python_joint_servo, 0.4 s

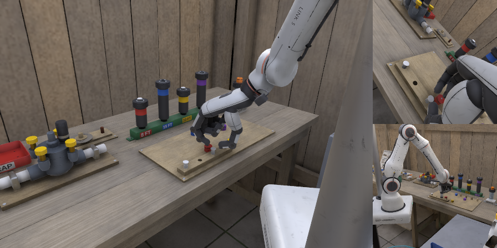R joints -21 18 130 70 37 -135, 445 289 823, 1 5 -100, 24 97 5, 11, tips 24 43 154, 25 90 157, 9 62 105, -14 57 94, -30 55 85. Torso joints 488. Base. Camera -270 280 1218, 90 12 -41, 13 -99 1
arm.servo_j([-0.366, 0.308, 2.273, 1.221, 0.654, -2.354])
arm.gripper.move(0.011)
arm.move_thumb(0.024, 0.043, 0.154)
arm.move_index(0.025, 0.090, 0.157)
arm.move_middle(0.009, 0.062, 0.105)
arm.move_ring(-0.014, 0.057, 0.094)
arm.move_little(-0.030, 0.055, 0.085)
torso.move(0.488)
base.move(0.000, 0.000, 0.000)

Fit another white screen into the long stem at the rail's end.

arm.servo_j([-0.376, 0.358, 2.275, 1.317, 0.639, -2.449])
arm.gripper.move(0.012)
arm.move_little(-0.031, 0.056, 0.084)
